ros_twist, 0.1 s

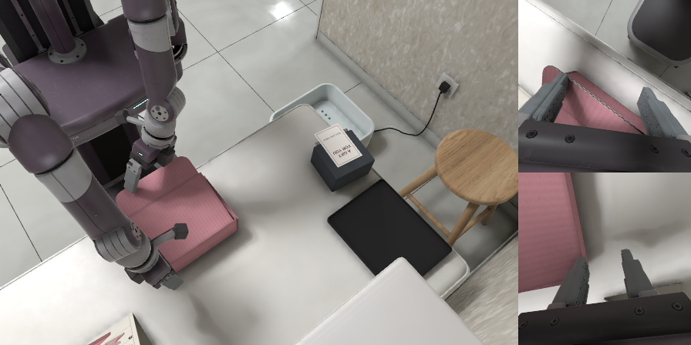R 511 -90 796, 15 20 -97, 99 4 16, 44. L 284 -9 818, -1 -41 -91, -31 87 -39, 94. Base. Camera 833 -118 1754, -37 31 -88, 60 80 2

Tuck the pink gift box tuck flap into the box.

right_twist: {linear: {x: 0.034, y: 0.256, z: -0.082}, angular: {x: -0.04, y: 0.03, z: -0.05}}
right_gripper: {position: 0.044}
left_twist: {linear: {x: -0.018, y: -0.004, z: -0.062}, angular: {x: 0.00, y: 0.00, z: 0.00}}
left_gripper: {position: 0.094}
cmd_vel: {linear: {x: 0.000, y: 0.000}, angular: {z: 0.00}}
